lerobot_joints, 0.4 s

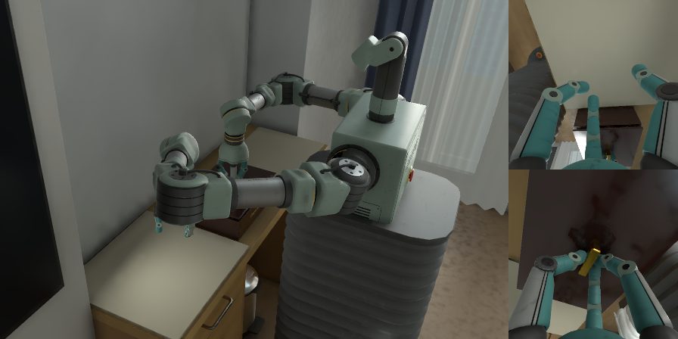R joints 83 21 -87 108 -136 116 51, 446 -49 103, 2 -3 -100, -100 6 -2, 7, tips 0 -19 146, 5 5 146, -6 6 143. L joints 104 51 -110 116 124 -94 -65, 433 254 131, -3 -1 -100, 91 40 -4, 49, tips 0 68 147, 13 -8 147, -13 -7 147. Torso joints 362. Base. Camera -150 1165 985, 34 -78 -52, -90 -42 5
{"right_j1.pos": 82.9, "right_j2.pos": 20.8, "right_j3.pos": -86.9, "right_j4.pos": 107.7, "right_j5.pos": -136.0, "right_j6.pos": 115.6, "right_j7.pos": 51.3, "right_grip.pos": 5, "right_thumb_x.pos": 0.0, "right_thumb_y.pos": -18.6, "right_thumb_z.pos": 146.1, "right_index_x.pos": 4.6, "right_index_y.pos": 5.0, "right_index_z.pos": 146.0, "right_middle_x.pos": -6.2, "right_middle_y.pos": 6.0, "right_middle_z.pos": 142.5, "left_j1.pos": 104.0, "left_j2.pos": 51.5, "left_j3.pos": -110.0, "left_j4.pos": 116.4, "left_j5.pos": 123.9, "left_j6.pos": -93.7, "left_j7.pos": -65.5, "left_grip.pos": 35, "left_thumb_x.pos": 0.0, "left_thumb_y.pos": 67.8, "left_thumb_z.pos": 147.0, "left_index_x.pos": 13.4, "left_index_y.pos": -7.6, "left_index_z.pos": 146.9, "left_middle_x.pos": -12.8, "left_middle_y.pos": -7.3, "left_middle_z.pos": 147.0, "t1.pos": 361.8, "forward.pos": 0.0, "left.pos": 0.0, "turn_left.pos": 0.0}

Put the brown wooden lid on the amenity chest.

{"right_j1.pos": 82.2, "right_j2.pos": 21.0, "right_j3.pos": -86.9, "right_j4.pos": 107.9, "right_j5.pos": -136.7, "right_j6.pos": 114.8, "right_j7.pos": 51.7, "right_grip.pos": 0, "right_thumb_x.pos": -1.0, "right_thumb_y.pos": 3.4, "right_thumb_z.pos": 133.0, "right_index_x.pos": -5.4, "right_index_y.pos": -11.0, "right_index_z.pos": 136.0, "right_middle_x.pos": 5.8, "right_middle_y.pos": -7.0, "right_middle_z.pos": 131.5, "left_j1.pos": 104.0, "left_j2.pos": 51.5, "left_j3.pos": -110.0, "left_j4.pos": 116.4, "left_j5.pos": 123.8, "left_j6.pos": -93.7, "left_j7.pos": -65.4, "left_grip.pos": 35, "left_thumb_x.pos": 0.0, "left_thumb_y.pos": 68.3, "left_thumb_z.pos": 146.9, "left_index_x.pos": 14.1, "left_index_y.pos": -7.5, "left_index_z.pos": 147.0, "left_middle_x.pos": -13.0, "left_middle_y.pos": -7.3, "left_middle_z.pos": 147.0, "t1.pos": 361.8, "forward.pos": 0.0, "left.pos": 0.0, "turn_left.pos": 0.0}
